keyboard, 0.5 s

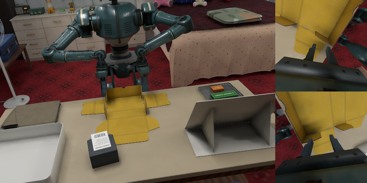R -249 695 1224, 2 96 -28, 9 -29 -95, 56. L -13 699 1273, 4 100 -7, -29 8 95, 35. Base. Camera 1593, -4 51 86, 100 8 0

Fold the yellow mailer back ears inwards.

R> d3 f16 s20 L> d2 r7 s41 i3 q19 l1
